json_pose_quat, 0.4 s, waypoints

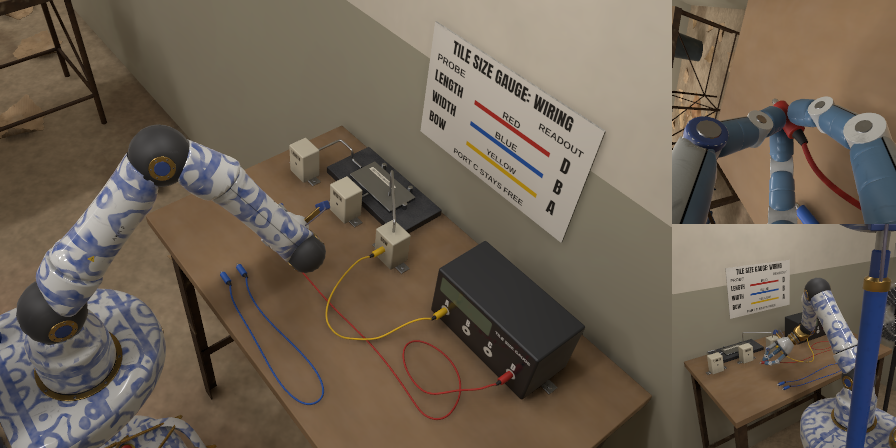R 545 44 83, 27 79 -55, -19 -51 -84, 6, tips 0 -7 145, 13 5 146, -12 5 147. Base. Camera 25 -820 1166, 42 53 -73, 80 -61 1
{"arm": {"position": [0.545, 0.044, 0.083], "rotation": [0.470, -0.867, 0.149, -0.076], "gripper": 0.006, "thumb": [0.000, -0.007, 0.145], "index": [0.013, 0.005, 0.146], "middle": [-0.012, 0.005, 0.147]}, "base": [0.000, 0.000, 0.000]}

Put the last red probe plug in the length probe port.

{"arm": {"position": [0.566, 0.112, 0.088], "rotation": [0.441, -0.800, 0.359, -0.193], "gripper": 0.000, "thumb": [0.000, -0.004, 0.144], "index": [0.000, 0.001, 0.140], "middle": [0.001, 0.001, 0.141]}}
